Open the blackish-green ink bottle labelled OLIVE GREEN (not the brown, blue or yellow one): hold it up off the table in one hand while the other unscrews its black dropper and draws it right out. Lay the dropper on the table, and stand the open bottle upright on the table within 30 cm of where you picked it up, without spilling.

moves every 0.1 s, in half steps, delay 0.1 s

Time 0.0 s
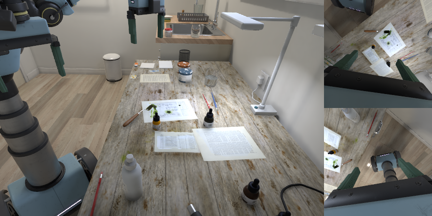C534 R429551346500600500429500430110e363505311 L489543416500600500571500571110e453485480

hold
R500506500 L500506500
R500518500e500518500 L500518500e500518500
R500534500e500536500 L500534500e500536500
R500548500e500546500 L500548500e500546500
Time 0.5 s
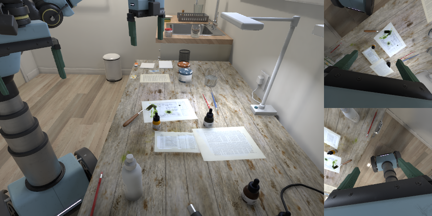C534 R429555346500600500429500430110e363509311 L489547416500600500571500571110e453489480

R500554500e500548498 L500552500e502546500
R500548500e500544500 L500548500e502544500
R500540500e500540500 L500542500e500540500
R500538500e500540500 L500540500e500540500
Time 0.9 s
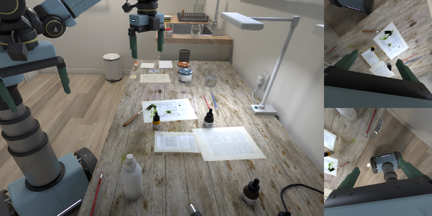C534 R429565346500600500429500430110e363519311 L489558416500600501571500571110e453499480

R500538500e500540500 L500536500e500540500
R500526500e500532502 L500524500e498536500
R500510500 L500510500e498520500
Le498502500
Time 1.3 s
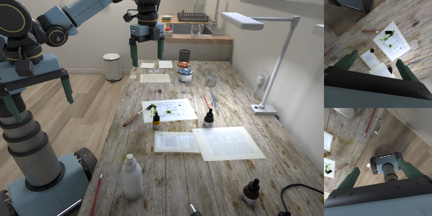C534 R429571346500600500429500430110e363525311 L489563416499600501571500571110e453506480

hold
hold
hold
R504500503500520500500 L510510503494486497500
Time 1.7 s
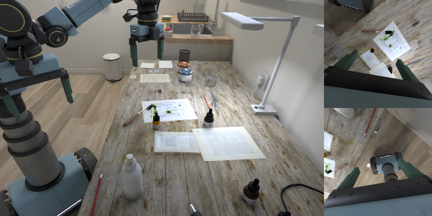C534 R429571346500600500429500430110e363525311 L489563415500600500571500571110e453505480

R507500505500542498494 L522518505489470492496
R513500508501562496500 L536526505483452490500
R515498508503576494496 L544530504477440489500
R515498508503586492500 L546532504473434490500
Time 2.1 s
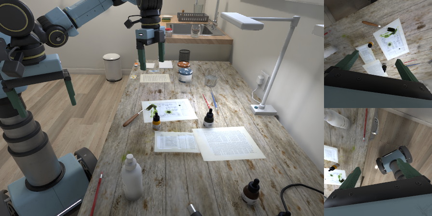C534 R431570348503600500406503466100e364524312 L496568416508599490544506590106e453510485

R515496510503590492495 L548534507471432492495
R517496510505592493500 L548534507468434496500
R517498510507592493496 L548534507466434497500
R517498510509592493500 L550532507464434501500
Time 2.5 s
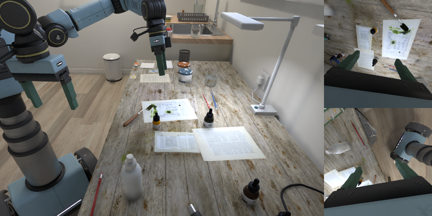C534 R435570350509600500406508533091e364522314 L506575418521594474497527596101e452520493

R517498510509592493496 L550532507461436503495
R517498508509594493500 L548532507459438506500e500590526
R517498508511592493495 L548532505458440508500
R517496508513592492500 L548532505456440510500
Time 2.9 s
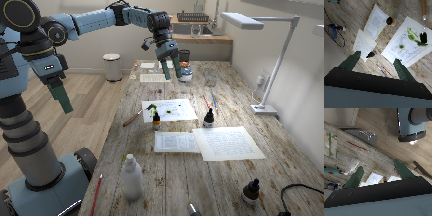C534 R438569352514599500449508585082e365520316 L517582419532586460454551573096e452539499

R517496510513592492496 L548532505454442512495
R517498510515592492500 L549534511451444516500
R517498510517590492496 L548530507451448516497
R515498508519592493500e501484510 L546532504449450519500
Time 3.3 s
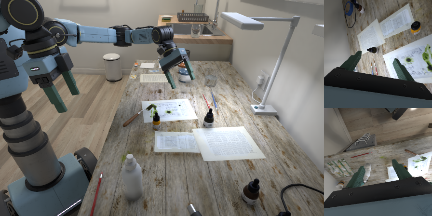C534 R442568354520598500514498599074e366518318 L527589420543573447426562526088e449564498

R517496508519592493495 L546532504447452521497
R517496510519590493500 L544534506444456523500
R517496510521590493496 L544532504442458522496e481566477
R517498508523590493500 L542534500442460524500
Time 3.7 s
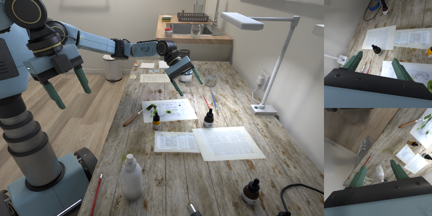C534 R446568356525597499572482567065e366515320 L536597421552557436416548475081e446579494

R517498508525590493496 L539538497442464524494
R517496510525590493500 L532544490440470526500
R515496510525588493496 L524544485444474523497
R515498508525584493500 L516536484457482516500
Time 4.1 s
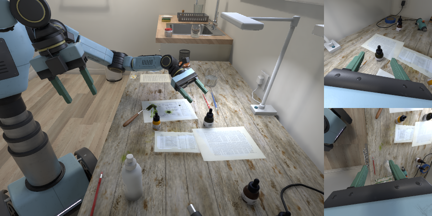C534 R449567358530595499595470505057e367513323 L543605419559538429420514442072e442593484

R513498508525576493500 L512524489472488510500
R511496506519560495500 L507510495485494506500
R507498505515544496500 L502506498492498503500
R504500503508524497500
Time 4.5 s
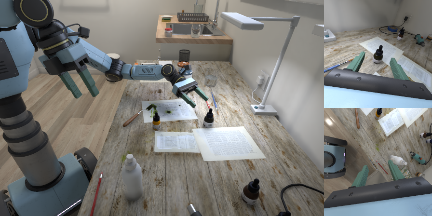C534 R452566359534594499585469458057e367511325 L545609417561531427423500436072e441598480

R502500500504508499497
R500500500500500500497
hold
hold
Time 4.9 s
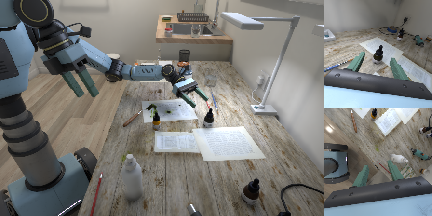C534 R452566359534594499583469454054e367511325 L545609417561531427423500436072e441598480

hold
L506512489500500500497
L515526476500500500494
L523542465
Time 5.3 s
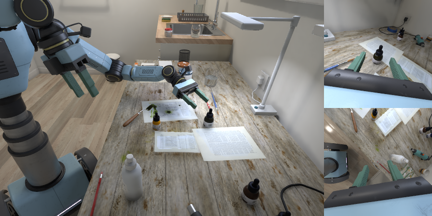C534 R452566359534594499584469454054e367511325 L546612414561531427423500436066e442598476

L528548459
L524544461
L519532468
L515522480502498500500
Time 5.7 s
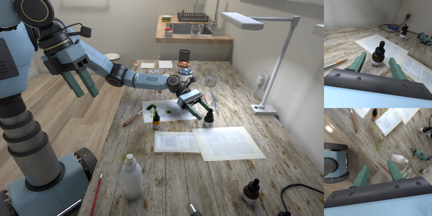C534 R452566359534594499584469455054e367511325 L551620406560530426423500437066e446599465

L512516484
L514512488
L512510487
L507506491
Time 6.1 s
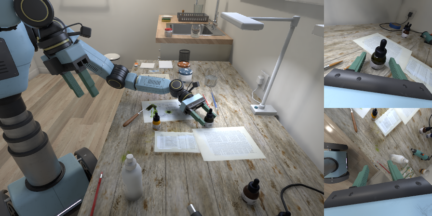C534 R452566359534594499584469455054e367511325 L554623403561531427423500436066e448598460

hold
hold
L500500500500500500460
L500500500500500500460
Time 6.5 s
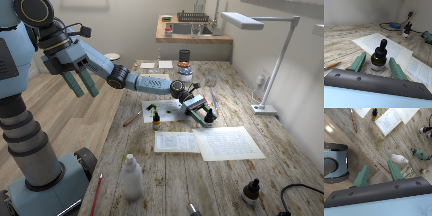C534 R452566359534594499584469455054e367511325 L554623402561531427423500436056e449598459

L500500500500500500460
L500500500500500500460
L500500500500500500490
L500500500500500500490
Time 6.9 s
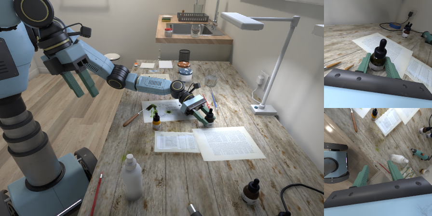C534 R452566359534594499584469455054e367511325 L554623402561531427423500436040e449598459

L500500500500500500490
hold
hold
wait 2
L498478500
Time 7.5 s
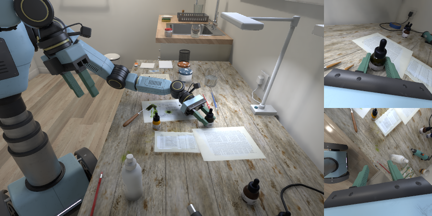C534 R452566359534594499584469455054e367511325 L554623402561531427423500436040e449598459

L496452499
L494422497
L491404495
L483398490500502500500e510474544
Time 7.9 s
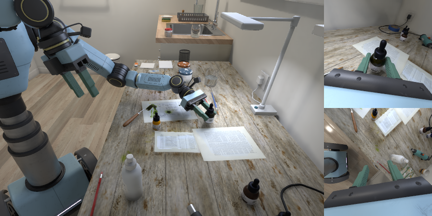C534 R452566359534594499584469455054e367511325 L553611402561531427423500436041e449595466

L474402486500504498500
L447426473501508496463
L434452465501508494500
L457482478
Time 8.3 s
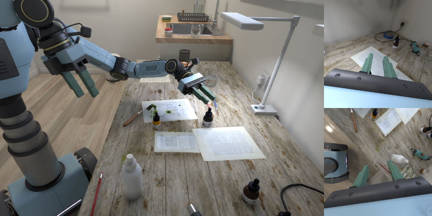C534 R452566359534594499584469455054e367511325 L545593398559531426421503438015e448593474

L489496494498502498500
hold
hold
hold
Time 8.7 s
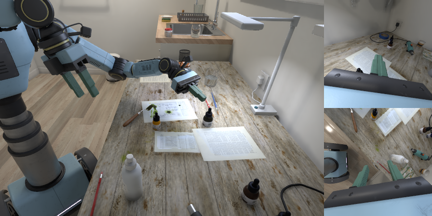C534 R452566359534594499584469455054e367511325 L542592396559529425421504439000e447594474

L502512516500502500513
L507526535500506502538
L511540554499508504500
L513548566499510504540
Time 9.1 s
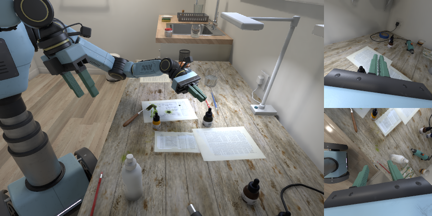C534 R452566359534594499584469455054e367511325 L543595401556530423419503442019e446594477

L514554573500512502535
L513550570500512502530
L509538552500510502500
L506524533500506502503
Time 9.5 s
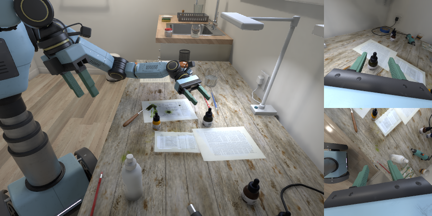C534 R452566359534594499584469455054e367511325 L545605415550530419415501448069e446594477

L503514519
L503506508
L502502502502500500500
hold
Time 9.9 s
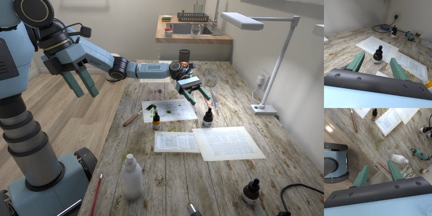C534 R452566359534594499584469455054e367511325 L546609420547530417413500450072e446594477

hold
L506512489500500500497
L511528477500500500494
L517544464
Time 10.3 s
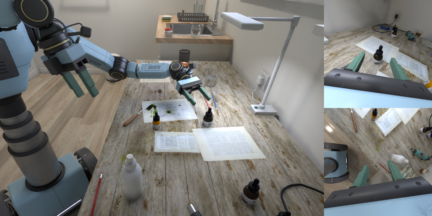C534 R452566359534594499584469455054e367511325 L547610418547531417413500450066e448594474

L520548456
L518544458
L515534468
L513522480
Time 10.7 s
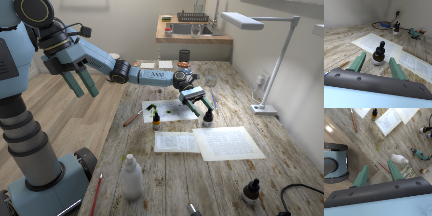C534 R452566359534594499584469455054e367511325 L550620409547531417413500451066e452594463

L510516483
L508514483
L508510485
L507504491
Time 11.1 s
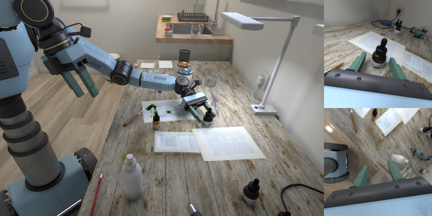C534 R452566359534594499584469455054e367511325 L552623406547531417413500451066e454592459

hold
hold
L500500502500500500460
L500500500500500500460
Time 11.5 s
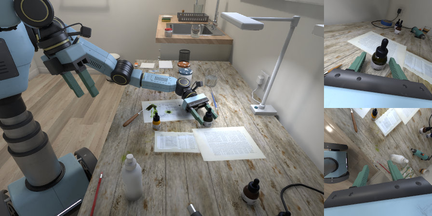C534 R452566359534594499584469455054e367511325 L553623404547531417413500451066e455591457

L500500500500500500460
L500500500500500500460
L500500500500500500490
L500500500500500502490
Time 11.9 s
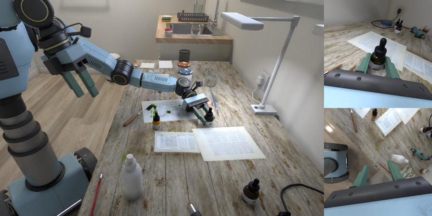C534 R452566359534594499584469455054e367511325 L553623404547531417413500451040e455591457

L500500500500500502490
L500500500500500500500
hold
hold
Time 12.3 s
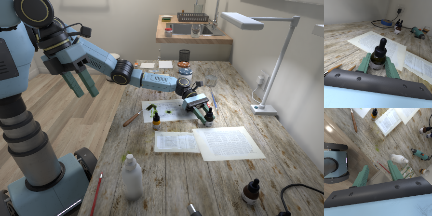C534 R452566359534594499584469455054e367511325 L553623404547531417413500451040e455591457

hold
hold
R500500500500500500496 L498478500
L496452499
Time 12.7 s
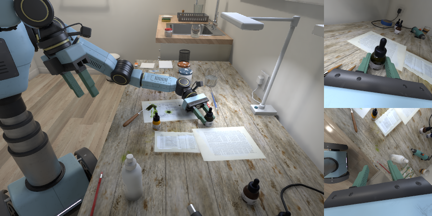C534 R452566359534594499584469455054e367511325 L553623404547531417413500451040e454591458

L494422497
L491402495
L483392490
L472398484500502498500
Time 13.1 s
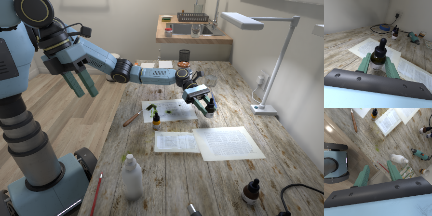C534 R452566359534594499584469455050e367511325 L552606404547531418413500450040e453591467

L447426473499504494500e483500548
L423452459499506492500e469514548
L406480449499508490500
L402494446500508488500
